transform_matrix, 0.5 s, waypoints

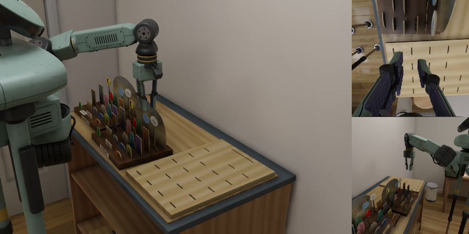R 601 23 252, 0 0 -100, 98 -22 0, 24. Base. Camera -196 -957 784, 62 66 -42, 73 -68 1
matrix: 0.216 0.976 -0.001 0.601 0.976 -0.216 -0.001 0.023 -0.001 -0.001 -1.000 0.252; gripper: 0.024
base: 0.000 0.000 0.000

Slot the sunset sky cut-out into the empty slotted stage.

done
